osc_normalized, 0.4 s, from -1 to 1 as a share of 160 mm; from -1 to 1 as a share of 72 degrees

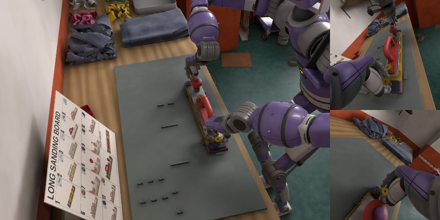R 427 -185 64, 0 0 -100, 20 -98 0, 20, tips 15 29 124, 24 64 125, 6 65 126, -10 43 56. L 430 179 66, 0 0 -100, -52 85 0, 20, tips 15 -28 124, 25 -63 126, 5 -62 125, -10 -43 56. Base. Camera 695 855 915, -9 -71 -70, -98 19 -7

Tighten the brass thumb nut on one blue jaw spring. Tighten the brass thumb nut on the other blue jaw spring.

[-0.001, -0.001, -0.001, -0.001, 0.000, 0.304, 0.35, 0.001, -0.037, 0.002, 0.001, 0.051, 0.004, 0.000, 0.038, 0.002, 0.000, -0.013, 0.032, 0.000, 0.003, -0.003, -0.002, 0.006, 0.303, 0.33, -0.001, 0.036, 0.000, 0.003, -0.054, 0.001, 0.000, -0.059, -0.006, 0.000, 0.013, 0.031, 0.000, 0.000, 0.000]
